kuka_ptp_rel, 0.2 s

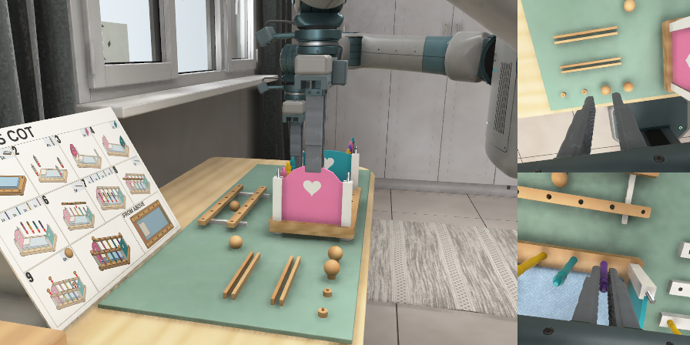R joints 94 35 -95 114 -88 86 -102, 541 -135 101, 0 0 -100, 1 -100 0, 12. L joints 119 54 -107 132 108 -85 74, 442 256 206, 0 0 -100, 0 -100 0, 26. Torso joints 580. Base. Camera 343 985 374, 25 -94 -24, -97 -25 0

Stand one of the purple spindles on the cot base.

R: PTP_REL {A1 -0.02, A2 0.03, A3 -0.01, A4 -0.04, A5 -0.01, A6 -0.02, A7 -0.08}
R: GRIP(29.7)
